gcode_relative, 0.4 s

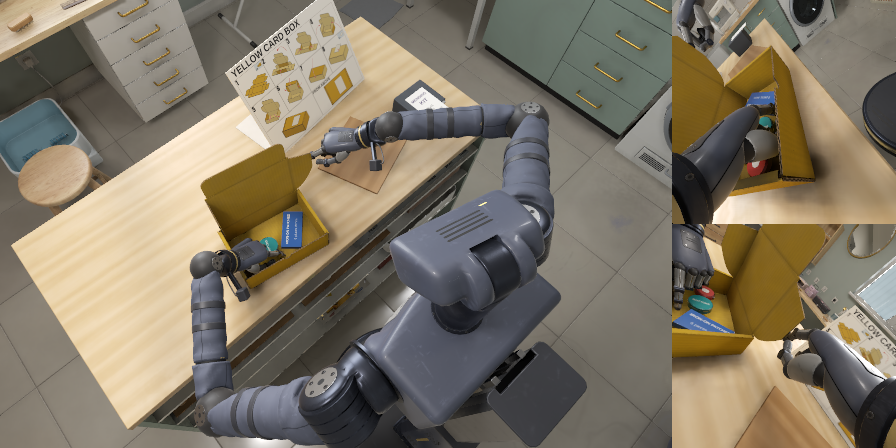R 566 -172 982, 19 18 -97, 72 64 26, 0, tips 33 78 95, 29 110 121, 6 40 64, -10 37 59, -22 38 55. L 492 138 867, 0 -4 -100, -5 100 -4, 0, tips 33 -78 94, 30 -112 120, 5 -40 64, -10 -38 59, -22 -37 55. Base. Camera 24 260 2025, 34 -28 -90, -66 -75 -1

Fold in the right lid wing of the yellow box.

T1 G91 G1 X1.6 Y2.7 Z-1.0 A0.0 B0.0 C0.0 S0.1
T2 M100 (index) -0.6 1.9 1.5
